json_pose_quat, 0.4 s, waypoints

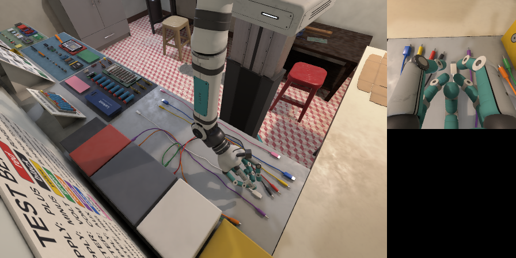R 428 355 49, -7 83 -56, 62 -40 -67, 25, tips 0 -29 146, 28 -9 147, 7 10 146, 12 -17 93, -11 -4 146. Base. Camera 717 393 669, -40 -44 -80, -72 70 -3
{"arm": {"position": [0.428, 0.355, 0.049], "rotation": [0.454, -0.827, -0.307, -0.126], "gripper": 0.025, "thumb": [0.000, -0.029, 0.146], "index": [0.028, -0.009, 0.147], "middle": [0.007, 0.010, 0.146], "ring": [0.012, -0.017, 0.093], "little": [-0.011, -0.004, 0.146]}, "base": [0.000, 0.000, 0.000]}

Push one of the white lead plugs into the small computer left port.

{"arm": {"position": [0.433, 0.350, 0.049], "rotation": [0.458, -0.822, -0.317, -0.122], "middle": [0.006, 0.009, 0.146]}}
